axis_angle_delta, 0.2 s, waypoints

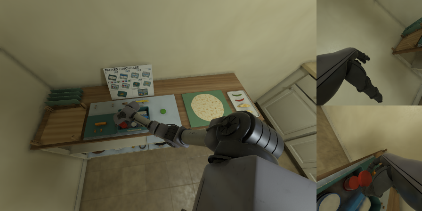R 597 -231 130, 26 -11 -96, 54 84 5, 29, tips 15 17 124, 23 77 125, 5 45 62, -12 43 56, -28 40 51. L 386 238 297, 52 30 -80, -83 -7 -56, 96, tips 15 12 123, 26 -105 124, 5 -106 125, -16 -106 122, -40 -102 103. Base. Camera 191 -60 953, 23 -45 -86, -89 -46 0

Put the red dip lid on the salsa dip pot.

right position: 0.0 0.1 -2.8; rotation: 0.03 -0.17 0.99 0.4; gripper: 1.4; thumb: 0.2 1.1 -0.1; index: -0.1 -1.2 -0.2; middle: 0.0 0.0 0.0; ring: 0.0 0.0 0.0; little: 0.1 -0.1 0.1
left position: -0.1 0.0 0.0; rotation: -0.29 0.93 0.21 0.4
base: 0.0 0.0 0.0
